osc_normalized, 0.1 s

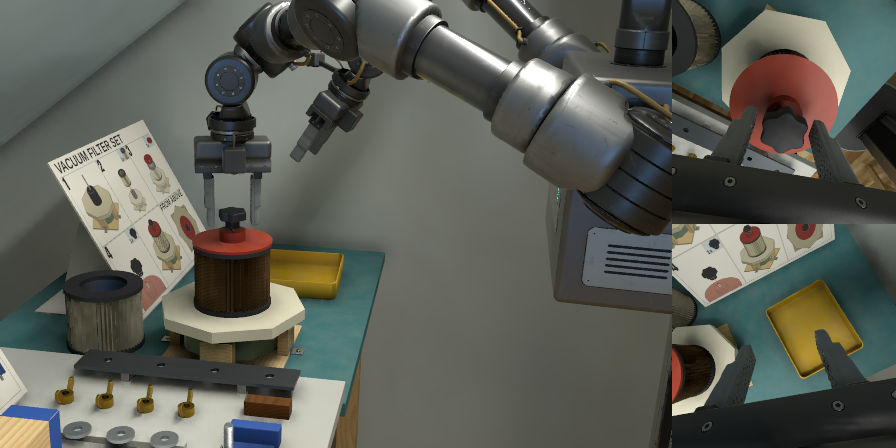R 545 -253 275, 53 -10 -84, -18 -98 0, 62. L 599 -13 215, 0 0 -100, -92 -39 0, 54. Base. Camera 207 1125 575, 19 -94 -29, -98 -21 4

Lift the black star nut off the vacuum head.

[0.000, 0.000, 0.000, 0.000, 0.000, 0.000, -0.12, -0.005, 0.004, -0.003, -0.017, 0.001, -0.326, 0.01, 0.000, 0.000, 0.000]
